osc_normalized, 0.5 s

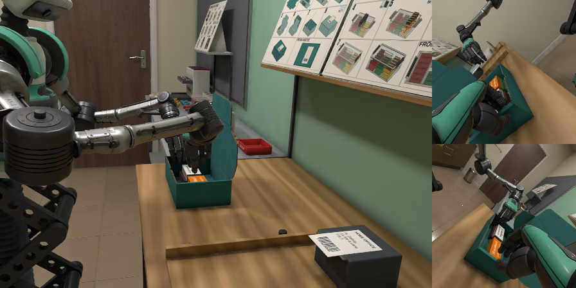R 482 -153 138, 11 29 -95, -3 96 29, 10, tips 15 34 125, 21 59 126, 4 59 126, -12 60 122, -27 62 110. L 470 118 67, 14 -24 -96, 4 97 -24, 4, tips 15 -36 124, 21 -54 125, 3 -55 125, -13 -55 122, -27 -51 109. Base. Camera 313 -1041 459, 24 93 -28, 97 -24 3

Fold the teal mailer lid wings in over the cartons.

[0.407, -0.373, 0.120, 0.229, 0.130, 0.007, 1.00, 0.001, 0.046, -0.006, 0.000, -0.040, -0.005, 0.000, -0.040, -0.005, 0.000, -0.035, 0.003, -0.001, -0.032, 0.000, 0.000, 0.000, 0.000, 0.000, 0.000, 0.000, 1.00, 0.000, 0.000, 0.000, 0.000, 0.000, 0.000, 0.000, 0.000, 0.000, 0.000, 0.000, 0.000, 0.000, 0.000, 0.000, 0.000, 0.000, 0.000]
